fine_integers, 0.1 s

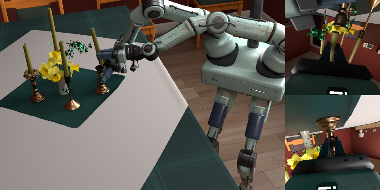R 326 -545 66, 94 -5 -35, 5 100 -1, 18. L 318 -541 188, 33 -93 -13, 94 34 0, 18. Camera 1510 396 1021, -70 -43 -58, -50 87 -4
32621,-54534,6591,427,19243,-399,1845,31806,-54051,18790,10277,14600,-9055,1808

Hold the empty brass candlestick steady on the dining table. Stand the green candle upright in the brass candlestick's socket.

32642,-54285,5452,456,19542,-331,0,32115,-54240,18088,10250,14591,-9054,0
